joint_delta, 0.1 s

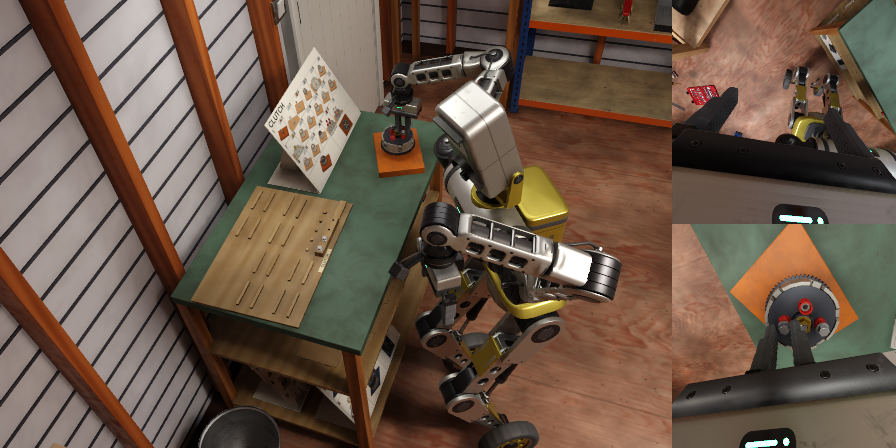R joints 67 141 -85 113 103 -74 -81, 83 -577 130, 0 1 -100, 78 -62 -1, 18. L joints 7 142 28 95 -31 109 -153, 283 287 466, 0 0 -100, 0 -100 0, 110. Torso joints 372. Base. Camera 550 981 1527, -9 -66 -75, -97 24 -10

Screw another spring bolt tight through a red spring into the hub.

R499500500500500500500489
